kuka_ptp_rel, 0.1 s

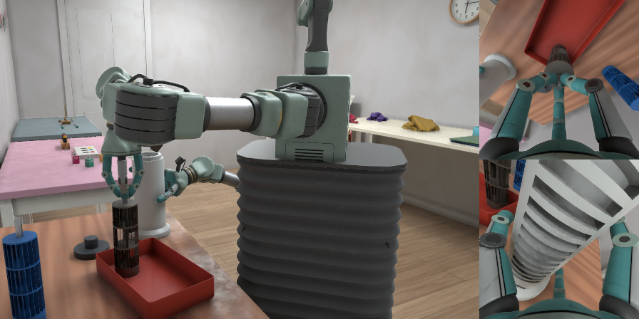R joints 20 15 -32 106 -128 46 -138, 515 65 862, 46 87 -14, 88 -47 0, 142, tips 0 -82 146, 71 42 146, -71 42 147. L joints 97 62 -88 117 -123 117 136, 421 318 951, 0 0 -100, -51 86 0, 7, tips 0 11 147, 10 -6 147, -11 -6 146. Torso joints 312. Base. Camera -80 1092 1224, 27 -94 -22, -96 -28 0

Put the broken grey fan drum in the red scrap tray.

L: PTP_REL {A1 0.38, A2 -0.07, A3 0.02, A4 -0.13, A5 0.15, A6 0.32, A7 -0.41}
L: GRIP(11.1)
L: SET_thumb({thumb_x 0.0, thumb_y 1.6, thumb_z -0.3})
L: SET_index({index_x 1.4, index_y -0.8, index_z -0.2})
L: SET_middle({middle_x -1.5, middle_y -1.1, middle_z -0.2})
